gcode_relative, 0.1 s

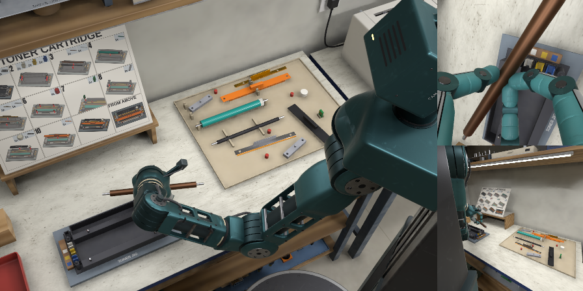R 510 92 142, 26 -32 -91, -59 70 -41, 8, tips 0 -22 152, 6 4 147, -6 4 147. Base. Camera 36 581 1252, 30 -51 -80, -85 -53 3

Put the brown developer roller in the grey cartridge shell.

G91 G1 X10.7 Y22.2 Z-9.7 A-1.1 B-0.8 C3.5 S18.0
